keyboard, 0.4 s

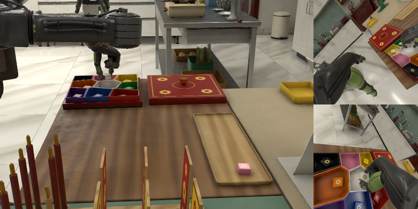R -187 418 1351, -1 100 -1, 65 1 76, 14, tips 15 25 124, 15 64 126, 7 43 69, -10 41 61, -21 40 55. L -265 221 1591, 0 100 0, -100 0 4, 96, tips 15 12 123, 21 -106 124, 4 -106 125, -13 -107 122, -28 -104 102. Base. Camera 495, 0 37 93, 100 1 0

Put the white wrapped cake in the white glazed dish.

R> a2 f1 w1 x14
